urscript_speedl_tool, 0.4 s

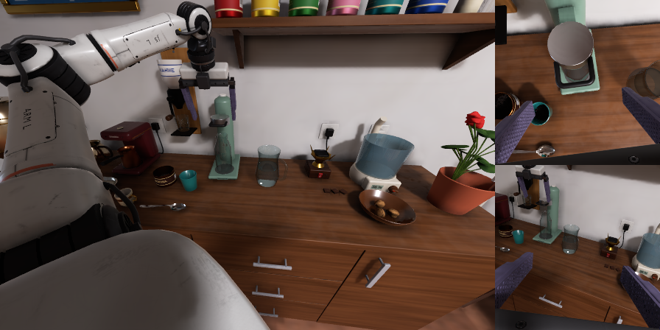R 258 81 -6, -20 32 93, 98 2 21, 128. L -118 168 586, 1 93 36, 100 0 -2, 128. Camera 487, 0 54 84, 100 0 0

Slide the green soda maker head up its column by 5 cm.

speedl(in_tool([0.000, 0.000, 0.000, 0.00, 0.00, 0.00]), a=5) # right
rq_move(0) # right
speedl(in_tool([-0.018, -0.001, -0.051, 0.00, 0.00, 0.00]), a=5) # left
rq_move(0) # left
